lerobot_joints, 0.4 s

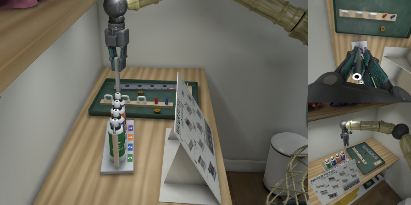R joints 119 22 54 67 -56 -80 143, 928 -154 1074, 0 0 -100, -94 33 0, 16. Torso joints 596. Base. Camera 815 1047 1557, -2 -88 -48, -100 2 0
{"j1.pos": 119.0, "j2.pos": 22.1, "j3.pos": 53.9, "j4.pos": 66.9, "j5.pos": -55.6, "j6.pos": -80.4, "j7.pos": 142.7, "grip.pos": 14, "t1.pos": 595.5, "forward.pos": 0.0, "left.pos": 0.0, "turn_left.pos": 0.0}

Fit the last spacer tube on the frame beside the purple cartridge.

{"j1.pos": 115.3, "j2.pos": 22.6, "j3.pos": 52.4, "j4.pos": 69.4, "j5.pos": -57.7, "j6.pos": -75.1, "j7.pos": 144.2, "grip.pos": 0, "t1.pos": 595.8, "forward.pos": -0.2, "left.pos": 0.0, "turn_left.pos": 0.0}
